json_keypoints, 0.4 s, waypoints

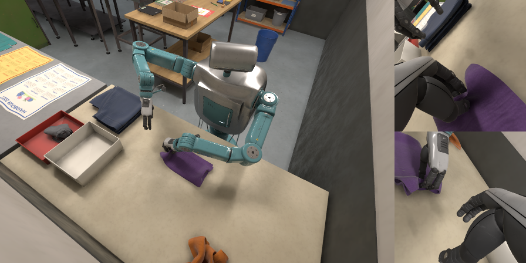R 484 -241 913, 3 2 -100, 85 53 4, 67, tips 15 6 124, 22 88 125, 4 88 126. L 523 -67 826, 0 -1 -100, -1 100 -1, 6, tips 14 -40 122, 21 -60 125, 5 -61 124. Base. Camera 923 282 1684, -55 -29 -79, -54 84 7
{"right": {"points": [480.7, -243.9, 1032.5, 447.0, -264.2, 911.0, 521.2, -218.2, 914.2], "thumb": [14.8, 5.8, 124.3], "index": [21.6, 88.2, 125.5], "middle": [4.0, 88.2, 125.6]}, "left": {"points": [523.3, -66.1, 945.5, 522.8, -54.1, 825.4, 523.0, -80.2, 825.7], "thumb": [13.7, -39.7, 121.6], "index": [20.7, -60.4, 124.8], "middle": [4.7, -61.2, 124.5]}, "base": [0.0, 0.0, 0.000]}

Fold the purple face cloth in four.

{"right": {"points": [480.6, -244.1, 1032.7, 446.7, -264.6, 911.2, 521.3, -218.2, 914.4], "thumb": [14.9, 6.2, 124.3], "index": [21.5, 87.6, 125.4], "middle": [4.0, 88.0, 125.6]}, "left": {"points": [523.4, -38.5, 972.1, 523.4, -39.4, 851.7, 523.6, -59.3, 853.5], "thumb": [17.2, -54.9, 115.5], "index": [20.8, -47.3, 119.8], "middle": [4.9, -54.2, 121.6]}, "base": [0.0, 0.1, 0.000]}
